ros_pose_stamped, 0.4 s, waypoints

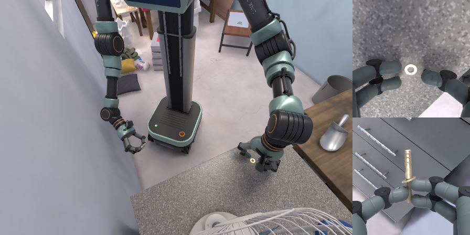R 524 59 734, 40 86 -32, 85 -21 49, 2, tips 0 -12 129, 12 7 130, -12 7 130. L 460 510 877, 0 0 -100, -24 -97 0, 23, tips 0 21 129, 12 -20 130, -12 -20 130. Camera 728 348 1455, -50 -23 -84, -36 93 -4
right_pose: {position: {x: 0.5240, y: 0.0592, z: 0.7337}, orientation: {x: -0.543, y: -0.605, z: -0.557, w: 0.171}}
right_gripper: {position: 0.0016}
right_thumb: {thumb_x: 0.0000, thumb_y: -0.0117, thumb_z: 0.1295}
right_index: {index_x: 0.0115, index_y: 0.0065, index_z: 0.1300}
right_middle: {middle_x: -0.0115, middle_y: 0.0075, middle_z: 0.1302}
left_pose: {position: {x: 0.4597, y: 0.5099, z: 0.8774}, orientation: {x: -0.993, y: 0.120, z: 0.000, w: 0.001}}
left_gripper: {position: 0.0234}
left_thumb: {thumb_x: 0.0000, thumb_y: 0.0209, thumb_z: 0.1292}
left_index: {index_x: 0.0115, index_y: -0.0196, index_z: 0.1305}
left_middle: {middle_x: -0.0115, middle_y: -0.0196, middle_z: 0.1304}

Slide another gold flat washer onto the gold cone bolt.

right_pose: {position: {x: 0.5239, y: 0.0590, z: 0.7337}, orientation: {x: -0.543, y: -0.605, z: -0.557, w: 0.171}}
right_gripper: {position: 0.0000}
right_thumb: {thumb_x: 0.0000, thumb_y: -0.0036, thumb_z: 0.1253}
right_index: {index_x: 0.0115, index_y: 0.0004, index_z: 0.1262}
right_middle: {middle_x: -0.0115, middle_y: -0.0004, middle_z: 0.1250}
left_pose: {position: {x: 0.4593, y: 0.5111, z: 0.8688}, orientation: {x: -0.993, y: 0.120, z: 0.000, w: 0.002}}
left_gripper: {position: 0.0240}
left_thumb: {thumb_x: 0.0000, thumb_y: 0.0202, thumb_z: 0.1299}
left_index: {index_x: 0.0115, index_y: -0.0205, index_z: 0.1301}
left_middle: {middle_x: -0.0115, middle_y: -0.0205, middle_z: 0.1301}
